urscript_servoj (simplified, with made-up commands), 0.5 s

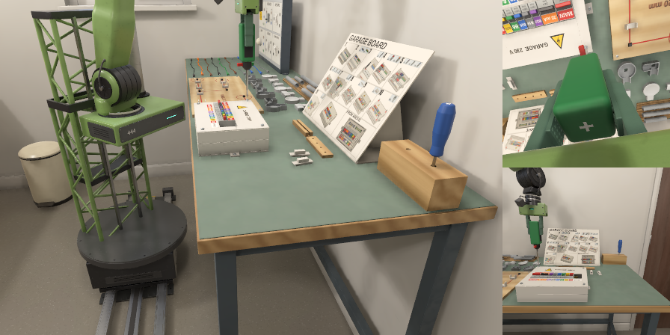R joints -9 9 122 0 49 -37, 588 86 242, 0 0 -100, -72 69 0, 41. Torso joints 558. Base. Camera 1187 -833 377, -48 76 -45, 84 54 0
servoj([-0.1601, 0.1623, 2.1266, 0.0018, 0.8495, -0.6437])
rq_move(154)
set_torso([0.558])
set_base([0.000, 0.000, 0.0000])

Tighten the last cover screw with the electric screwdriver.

servoj([-0.1562, 0.1698, 2.1386, 0.0023, 0.8293, -0.6480])
rq_move(175)
